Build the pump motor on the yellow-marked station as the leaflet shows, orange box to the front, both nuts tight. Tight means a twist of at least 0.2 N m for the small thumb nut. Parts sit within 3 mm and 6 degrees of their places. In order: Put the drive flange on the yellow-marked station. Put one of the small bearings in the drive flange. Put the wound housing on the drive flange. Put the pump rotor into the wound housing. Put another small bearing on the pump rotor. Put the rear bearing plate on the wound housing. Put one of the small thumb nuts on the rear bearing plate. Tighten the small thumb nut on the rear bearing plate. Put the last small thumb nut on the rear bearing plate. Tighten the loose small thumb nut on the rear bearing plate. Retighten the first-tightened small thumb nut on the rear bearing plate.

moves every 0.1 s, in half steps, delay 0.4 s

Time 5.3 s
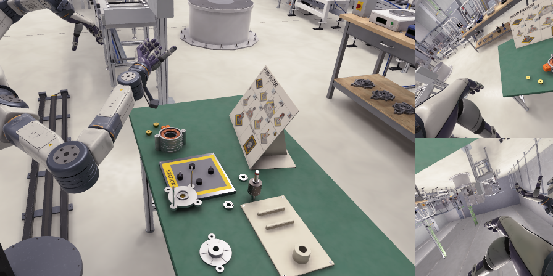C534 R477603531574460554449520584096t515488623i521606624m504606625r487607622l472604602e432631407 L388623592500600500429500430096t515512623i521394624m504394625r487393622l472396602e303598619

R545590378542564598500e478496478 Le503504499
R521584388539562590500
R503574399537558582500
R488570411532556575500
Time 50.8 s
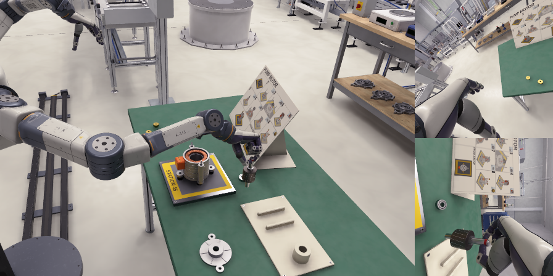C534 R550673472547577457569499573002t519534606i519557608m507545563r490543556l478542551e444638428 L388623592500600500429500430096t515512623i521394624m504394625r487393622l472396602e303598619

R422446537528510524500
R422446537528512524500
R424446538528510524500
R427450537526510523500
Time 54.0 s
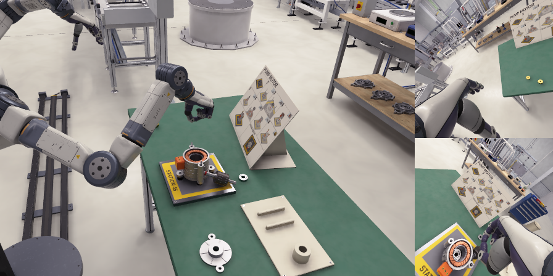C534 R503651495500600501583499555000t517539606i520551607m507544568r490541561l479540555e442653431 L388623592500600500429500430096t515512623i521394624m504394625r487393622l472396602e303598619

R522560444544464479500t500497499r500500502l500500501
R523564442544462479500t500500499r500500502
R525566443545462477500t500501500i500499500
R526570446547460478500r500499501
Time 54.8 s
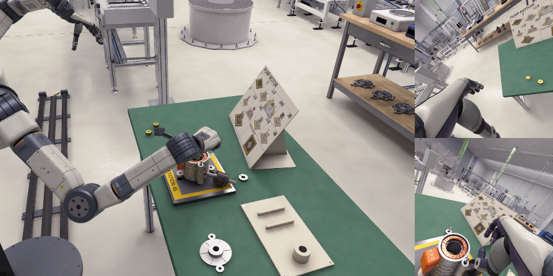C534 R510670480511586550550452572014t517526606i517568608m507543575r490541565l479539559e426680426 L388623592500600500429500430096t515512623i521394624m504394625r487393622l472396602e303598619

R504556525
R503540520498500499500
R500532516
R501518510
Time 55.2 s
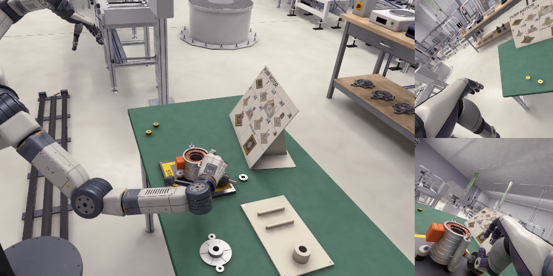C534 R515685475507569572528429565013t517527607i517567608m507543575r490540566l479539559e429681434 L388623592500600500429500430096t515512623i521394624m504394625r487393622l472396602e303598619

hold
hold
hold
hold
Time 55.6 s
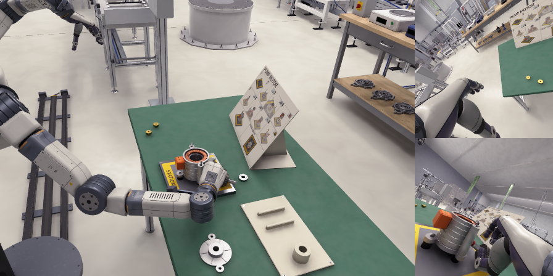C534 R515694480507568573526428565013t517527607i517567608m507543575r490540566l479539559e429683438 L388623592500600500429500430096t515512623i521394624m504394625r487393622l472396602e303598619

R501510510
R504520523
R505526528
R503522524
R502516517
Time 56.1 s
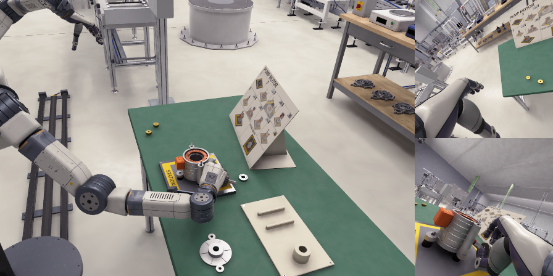C534 R515695480507568573526428565013t517527607i517567608m507543575r490540566l479539559e429683438 L388623592500600500429500430096t515512623i521394624m504394625r487393622l472396602e303598619

R502512513
hold
hold
hold
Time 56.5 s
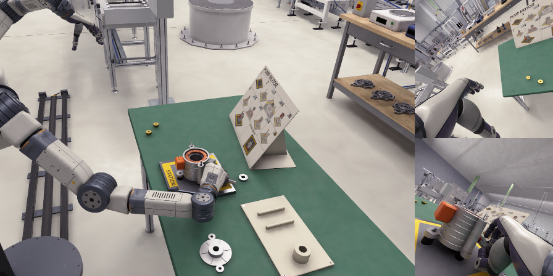C534 R516700485507568573526428565013t517527607i517567608m507543575r490540566l479539559e430683441 L388623592500600500429500430096t515512623i521394624m504394625r487393622l472396602e303598619

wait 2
Rt500504500i500495500
hold
Rt500504500i501495500
Ri501495500
Rt500502500i501495500
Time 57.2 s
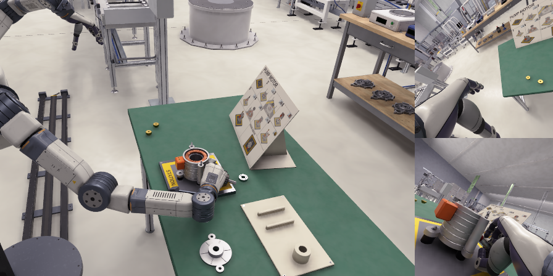C534 R516701486507568573526428565013t517527607i517567608m507543575r490540566l479539559e430684442 L388623592500600500429500430096t515512623i521394624m504394625r487393622l472396602e303598619

Rt500502500i500499500
Rt500503500i500500499
Rt500501500i500498499
Rt501506496i502491495m500500498r500500499
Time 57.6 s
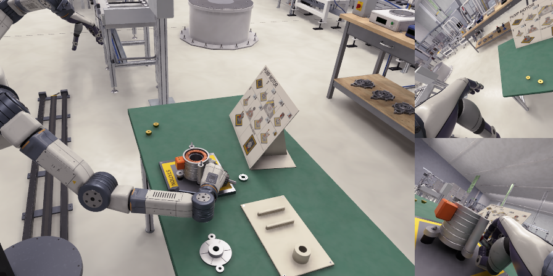C534 R516701486507568573526428565006t517531607i518561608m507543575r490540566l479539559e430684442 L388623592500600500429500430096t515512623i521394624m504394625r487393622l472396602e303598619

Rt502513492i503484491m500500497r500500497l501501498
Rt502518489i504480487m500500497
R498500499t502517490i503482488m500500497r500500497l501500497
Rt502517490i504481488m500500497r500500497l500500498
Rm500500497l500500498
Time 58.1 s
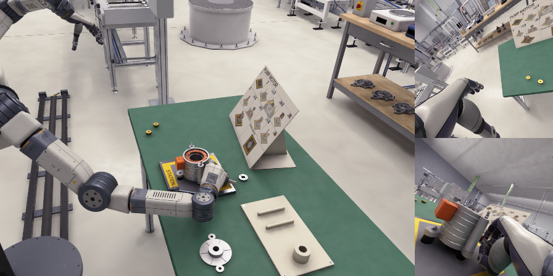C534 R516701486507568573526428565003t518534606i519559608m507543574r490540566l479539559e430684442 L388623592500600500429500430096t515512623i521394624m504394625r487393622l472396602e303598619

Rm500500497r500500497l500500498
hold
Rm500500497r500501497l500501498
hold
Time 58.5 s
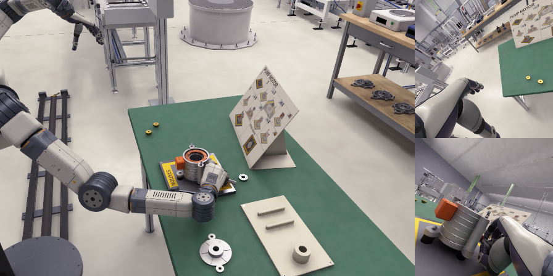C534 R516701487507568573526428565001t518535606i519558608m507544570r490540562l479539556e430684443 L388623592500600500429500430096t515512623i521394624m504394625r487393622l472396602e303598619

R501498498499504502500m500500497r500501498l500501498
R503494499497508501500
R504492497496510503500
R505492498495514502500m500501499r499501499l500501499
R505488498492518502500
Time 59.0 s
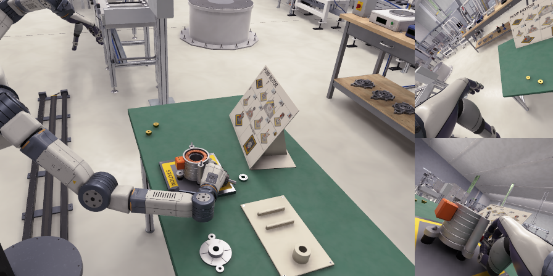C534 R516701487507568573526428565001t517535605i518558608m507544565r490541558l478540553e430684443 L388623592500600500429500430096t515512623i521394624m504394625r487393622l472396602e303598619

R507484499490520506500
R507476499487522507500r500502499
R507468499484524507500
R504464500482524508500
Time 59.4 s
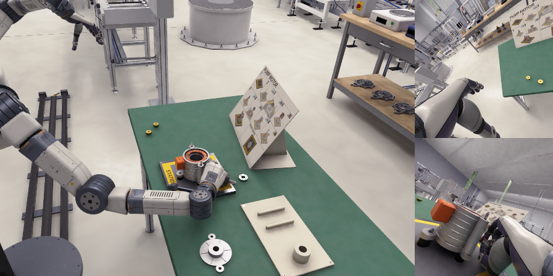C534 R517701486510570570531431565001t517535606i518558608m507544563r490541557l478541551e427686442 L388623592500600500429500430096t515512623i521394624m504394625r487393622l472396602e303598619

R507462499482524508500
R510466499481522510500
R514468499480520512500
R514474499477518512500
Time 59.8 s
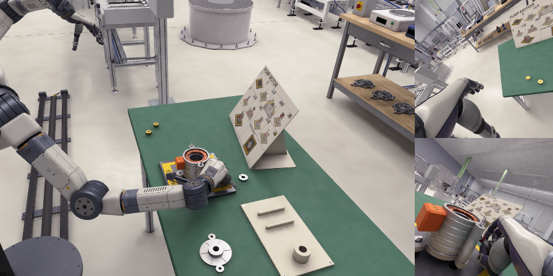C534 R519698486517577562544438565002t518534606i518557608m507545563r490543556l478542551e423689439 L388623592500600500429500430096t515512623i521394624m504394625r487393622l472396602e303598619

R516476500477516512500
R518478501474514513500
R522478501474514513500
R528482499474512513500t501517490i503486491
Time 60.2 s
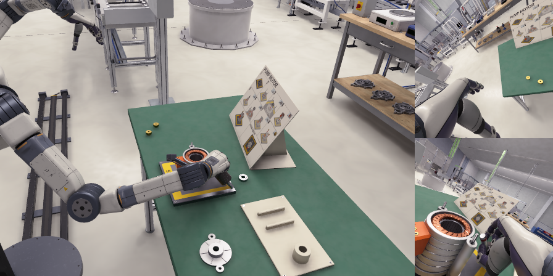C534 R521692486518586548558451565002t519534606i518557608m507545563r490543556l478542551e424687435 L388623592500600500429500430096t515512623i521394624m504394625r487393622l472396602e303598619

R532484500474510513500m500500501
R532484500473508512500t500517490i503486491
R531486501473506512500t500518488i503485489
R527488501475504511500t500519487i504484488
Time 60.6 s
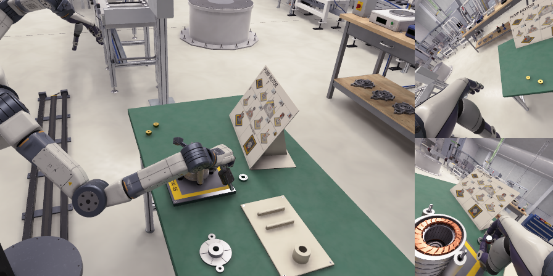C534 R525689485514594531569468565000t520539604i520550605m507545562r490543556l478542551e429680433 L388623592500600500429500430096t515512623i521394624m504394625r487393622l472396602e303598619

R522490501479502509500
R516492500484500505500t500520487
R512494500486500504500
Rt500518488i503486489
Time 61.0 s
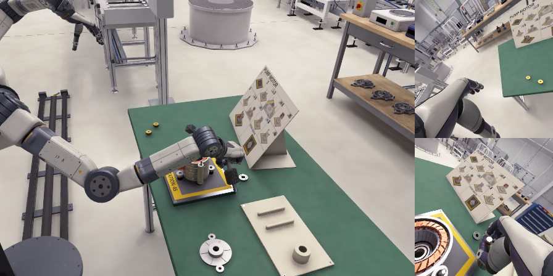C534 R531688485506599514575487565000t521540606i520549607m506545562r490543556l478542551e438670438 L388623592500600500429500430096t515512623i521394624m504394625r487393622l472396602e303598619

Rt500516490i503488491r500499501
Rm500499502l501500501
hold
Rt499515490i503488491r500500501
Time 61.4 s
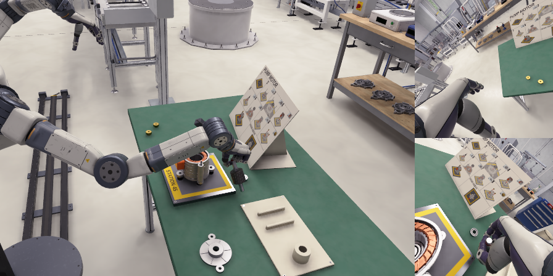C534 R535688484500600502576499565000t521540607i519549607m506545562r490543556l478542551e443663444 L388623592500600500429500430096t515512623i521394624m504394625r487393622l472396602e303598619

R499492502t499514491i502489492m500499503r500500501l500499501
hold
Rt499513492i502490493r500500501
R498496499498502499500t499511493i502492494m501500503l501500501
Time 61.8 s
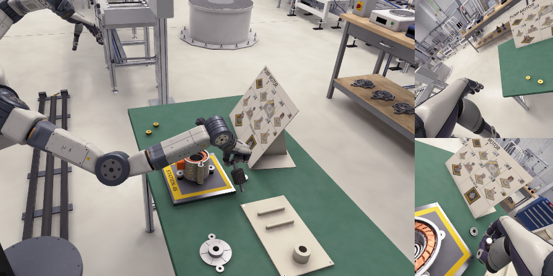C534 R535688484499600501576500565000t521540607i519550608m506545562r490542557l478542552e444662445 L388623592500600500429500430096t515512623i521394624m504394625r487393622l472396602e303598619

R497498498498504499500t498509494i501494495r500499502
R495500497498506499500m500499504l501500502
R495502497499508497500t499511493i502492493
R496502495499512497500t499512492i502490492
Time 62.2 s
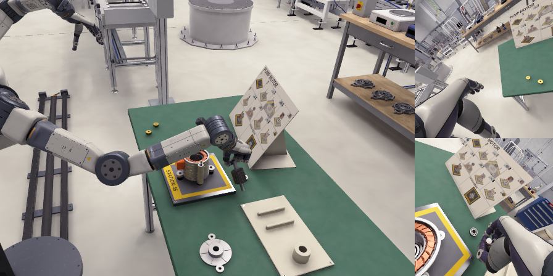C534 R535687484499600501576500565000t520540608i520550608m506544563r490542558l478541552e444662445 L388623592500600500429500430096t515512623i521394624m504394625r487393622l472396602e303598619

R492506493498514499500t501521484i505480483m500500501r500501498l500500499
R492508493498516499500m501501500l500500498
R492510493498516499500
R493508492499516497500t501521484m501500500r500501498l500501498
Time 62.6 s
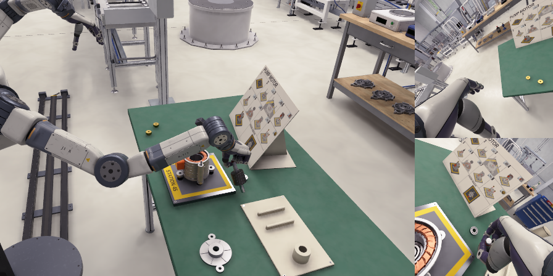C534 R535688484500600501578500562000t520540608i519551609m506544564r490541560l479541554e443663444 L388623592500600500429500430096t515512623i521394624m504394625r487393622l472396602e303598619

R494506494501514498500t498504497i501499498m500499503r500499501l500500501
R494504494498512499500m500499506r500499504l501499503
R495500497498508499500t501522484i505481483m500499505r500499503
R497498496500506500500m500500502r499500500l501500500
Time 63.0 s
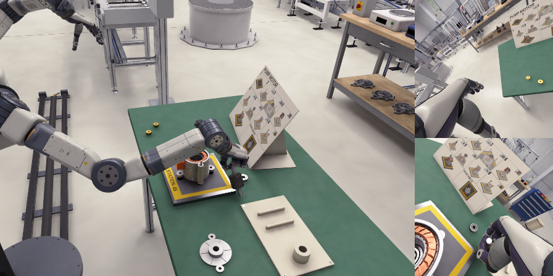C534 R534691483500600500584500554000t520541608i519550608m506545563r490542558l478541553e441666442 L388623592500600500429500430096t515512623i521394624m504394625r487393622l472396602e303598619

R503494495505506503500t501521484m500500499r500501497l500501498
R507490492510508506500t498504497i501497497
R510486490514508508500i501498498m500499503r500500501l500500501
R510486485516510509500t498507495i501495495m500499505r500499503l500499502
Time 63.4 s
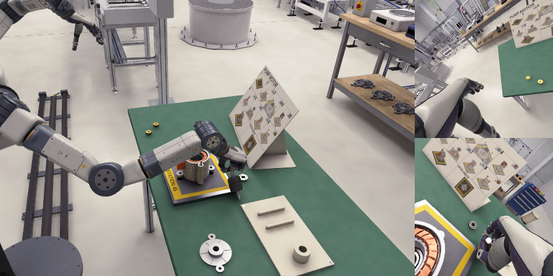C534 R533693482500600500589500546000t520541608i520551609m506544565r490541560l479540555e439669440 L388623592500600500429500430096t515512623i521394624m504394625r487393622l472396602e303598619

R511488483518512508500t501522483i504479482m500499503r500499502
R512490482520514509500m501500500r500501498l500500499
R512490482520514509500t501521484i505480483m501501499r500501497l501501498
R511490481521514507500m500501499l501501498
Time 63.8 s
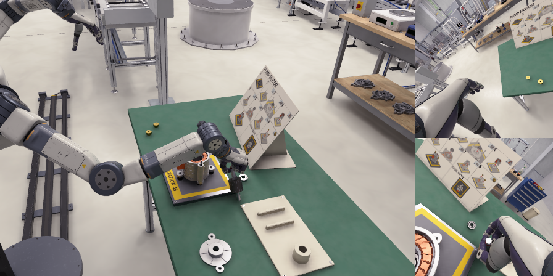C534 R534692480496600507591500542000t520540608i520551609m506545565r490542558l479541553e440668441 L388623592500600500429500430096t515512623i521394624m504394625r487393622l472396602e303598619

R509492480519512506500m500500499r499501498l500501498
R509492480519512506500m500500499
R508494482518510505500t499505497i501498498
R506496485516510504500t502521484i505481484m500499503r500499502l501499501
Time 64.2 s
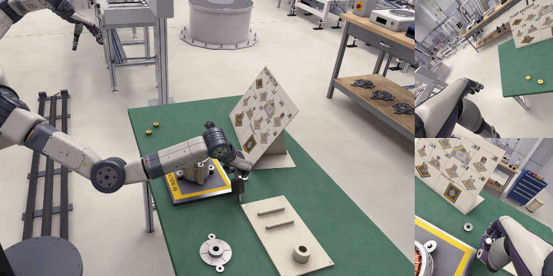C534 R537691478491597522594501534000t520541608i519550608m507545564r490542559l478541554e441665442 L388623592500600500429500430096t515512623i521394624m504394625r487393622l472396602e303598619

R503496486513508505500m500499501r500499501l501500501
R502498488511508504500r500500499l500500499
R503500490508506502500
R503500490506504501500m500500499
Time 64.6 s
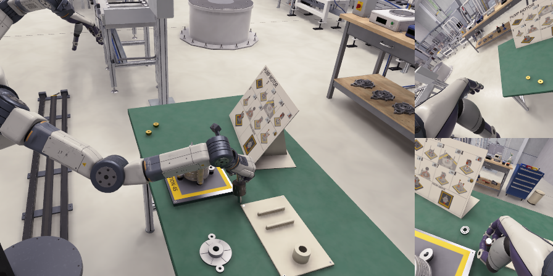C534 R539690474489593536597501526000t520541608i519550608m506546563r489543557l478542552e442664441 L388623592500600500429500430096t515512623i521394624m504394625r487393622l472396602e303598619

R502500492506504501500r500501499
hold
R501500498502502501500
hold
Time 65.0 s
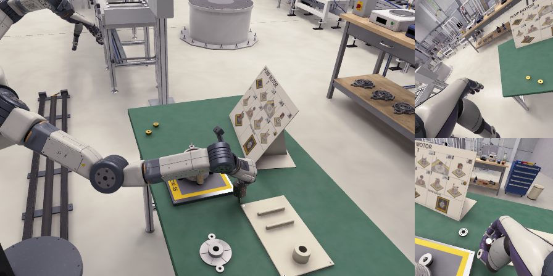C534 R539689472489589545598502521000t520541608i519550608m506545563r490542557l478541551e442664441 L388623592500600500429500430096t515512623i521394624m504394625r487393622l472396602e303598619

Rl500501500
hold
hold
R501500498
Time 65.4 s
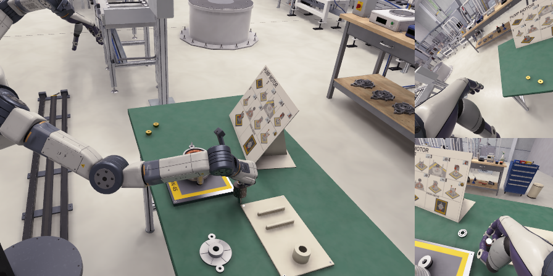C534 R540689471489587548598502519000t520541607i519550608m506546562r490543556l478541551e442664440 L388623592500600500429500430096t515512623i521394624m504394625r487393622l472396602e303598619

R502500497
R503500495
R503500495
R506500494
R506500494
R504500493
R503500495
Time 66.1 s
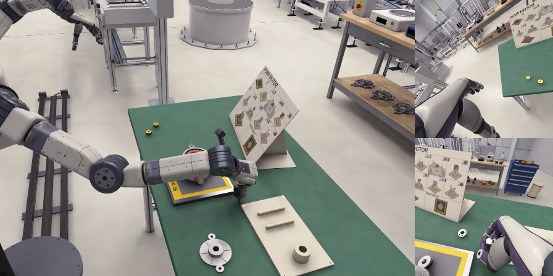C534 R540689471489587548598502519000t520541607i519550608m506546562r490543556l478542551e442664440 L388623592500600500429500430096t515512623i521394624m504394625r487393622l472396602e303598619

R503500495
hold
hold
hold
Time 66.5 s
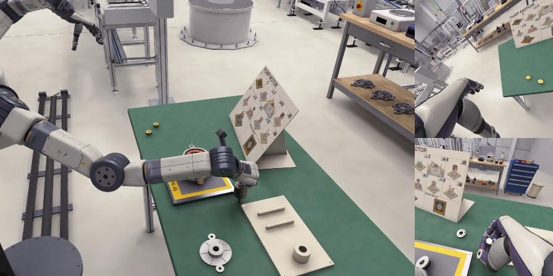C534 R541689470488587548598502519000t520541607i519550608m506546562r490543556l478542551e442662441 L388623592500600500429500430096t515512623i521394624m504394625r487393622l472396602e303598619

R501500498
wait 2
R501498498500500500500t501517489i504485488m500499501r500500501l501499501
R501494498t498500501i500502500m500501503r500500503l500500502
R501488498t498477508i497525508m500497507r500496506l501497505
R500482500t495470508i496529508m500498510r500497508l501498504
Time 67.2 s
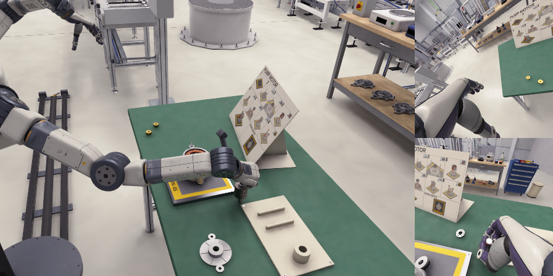C534 R541689470488587548598502519000t520541607i519550608m506546562r490543556l478542551e443662441 L388623592500600500429500430096t515512623i521394624m504394625r487393622l472396602e303598619

R500478500t494473505i496532505m500499509
R499476502t496487501i498515501r500501503l500500502
R499470502t499496500i500505500m500500502r500500502
R499466502t500499500l500500502
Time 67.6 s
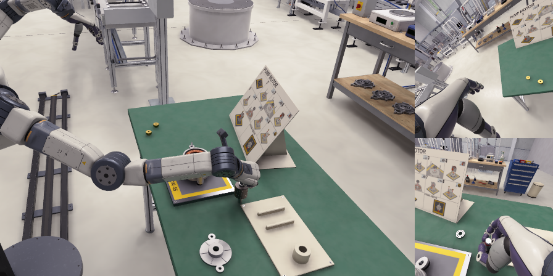C534 R541688469488587549598502519010t518529613i517564614m506544568r490541561l478540555e443661441 L388623592500600500429500430096t515512623i521394624m504394625r487393622l472396602e303598619

R500462500492498498500
R501462498482494495500t501500500l501500502
R502470497469492490500
R503480495461488488500
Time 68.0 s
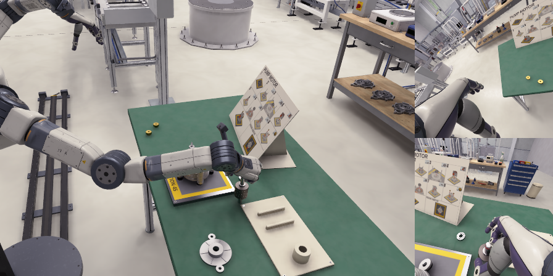C534 R541682469489587548598502519040t514509616i515585617m506544574r490540566l478539557e443660441 L388623592500600500429500430096t515512623i521394624m504394625r487393622l472396602e303598619

R501488494458488486500
R500490496459488487500
R499494497465490490500
R501494498474492493500
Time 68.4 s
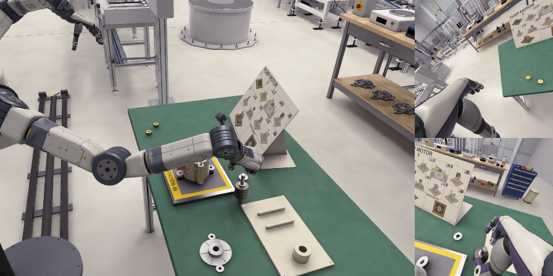C534 R541676468491594534597501523040t515510616i515585617m506543574r490540566l479539559e445656441 L388623592500600500429500430096t515512623i521394624m504394625r487393622l472396602e303598619

R501496498482496495500
R501498498487496495500
R501500498492498498500
hold
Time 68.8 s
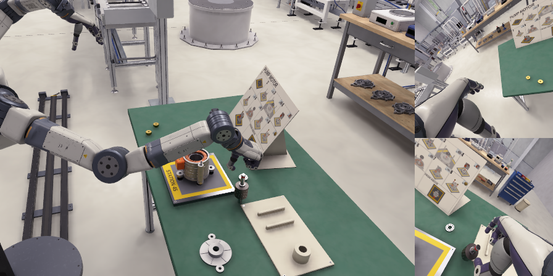C534 R542674466498600508595500530040t515510616i515585617m506543574r490540566l479539559e445655440 L388623592500600500429500430096t515512623i521394624m504394625r487393622l472396602e303598619

hold
hold
hold
Rt501498502i500503503m500500504
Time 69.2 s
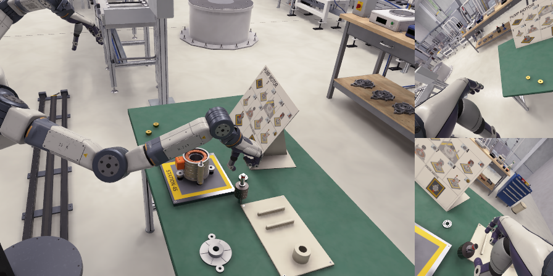C534 R542674466500600500595500532040t515510616i515585617m506543574r490540566l479539559e445655440 L388623592500600500429500430096t515512623i521394624m504394625r487393622l472396602e303598619

Rt501492506i502510507m499505522
Rt501485507i504513507m499528543
Rt495483505i505516504m500552543
Rt500489502i506510501m501554525
Rt501494500m501535506
Ri503501500m501515500
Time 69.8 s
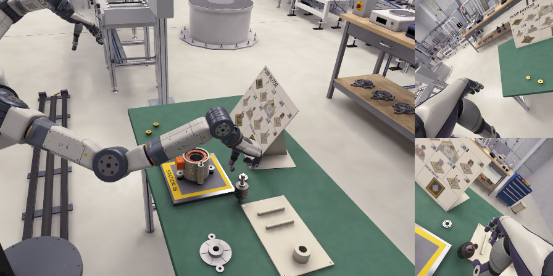C534 R542674466500600500595500532050t516504620i516593622m505545590r490540566l479539559e445655440 L388623592500600500429500430096t515512623i521394624m504394625r487393622l472396602e303598619

hold
Rt500507501i500495501m500494500
R500504500t499515501i500488501m500489500
R500508500t499515501i500487501m500489500
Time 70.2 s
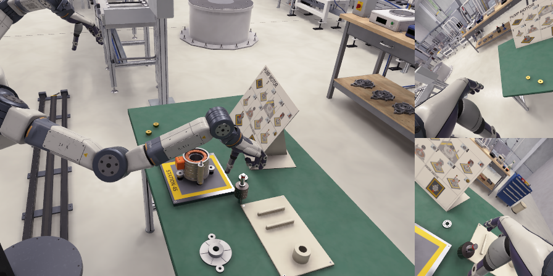C534 R542674466500600500595500532096t515489623i523606624m506603626r490540566l479539559e445655440 L388623592500600500429500430096t515512623i521394624m504394625r487393622l472396602e303598619

R500514500t500512500i500489500m500489500
R500516500t500512500i500489500m500488500
R502518501498500499500t500513500i500490500m500488500
R502518501t500512500i500489500m500488500
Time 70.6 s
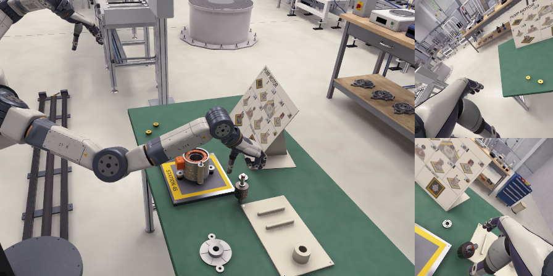C534 R542674466500600500595500532082t515500625i523596626m506597626r490540566l479539559e445655440 L388623592500600500429500430096t515512623i521394624m504394625r487393622l472396602e303598619

R500520500t500510500i500489500m500488500
R501520498t500509500i500488500m500487500
R501520498t500502499i500498499m500497499
R500518500t501514496i499492498m500492497r500501498l500500498
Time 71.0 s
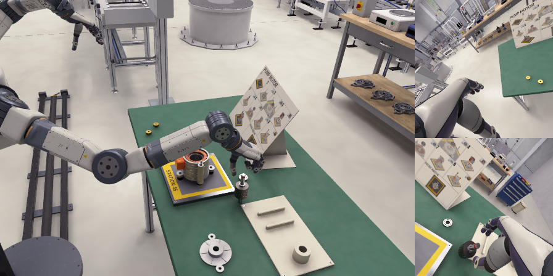C534 R542678466500600500595500532052t515515625i523582626m506582626r490540566l479539559e445656440 L388623592500600500429500430096t515512623i521394624m504394625r487393622l472396602e303598619

R500516500t500504499i500496499m500497499r500500499l500499500
R500514500t501514497i499490499m500491498r500500498l500500499
R500512500t499496502i501500501m500501502r500500501l500500501
R500510500t500504500i500498500m500498500r500501500l501500500
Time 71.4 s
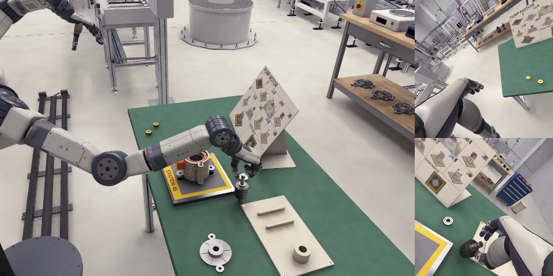C534 R542682466500600499595500532033t515524624i523572625m506571625r490540566l479539559e444658440 L388623592500600500429500430096t515512623i521394624m504394625r487393622l472396602e303598619

R500506500t499493502i501503501m500503501r500500501l500500501
R500504500t500495501l500500501
R500502500
hold
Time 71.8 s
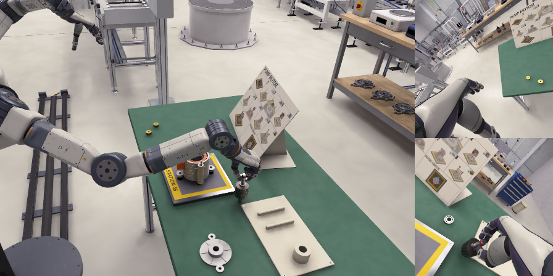C534 R542684466501600499595500532018t515532623i523565625m506565625r490540565l478539559e443659440 L388623592500600500429500430096t515512623i521394624m504394625r487393622l472396602e303598619

hold
hold
hold
Rt500506500i500495500m500496501
hold
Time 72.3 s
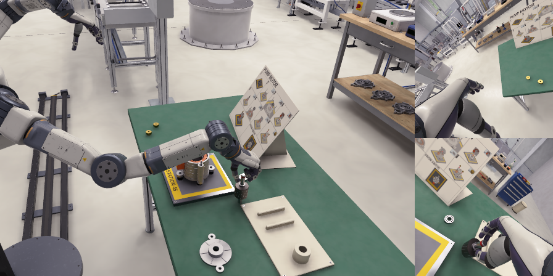C534 R542685466501600499595500532025t515527624i524567625m506567625r490540566l478539560e443660440 L388623592500600500429500430096t515512623i521394624m504394625r487393622l472396602e303598619

Ri500495500m500495500
Rt500504500i500495500m500494500
Rt500504500i500495500m500494500
Rt500504500i500494500m500495500
Rt500500499m500494500
Ri499500500m500494500
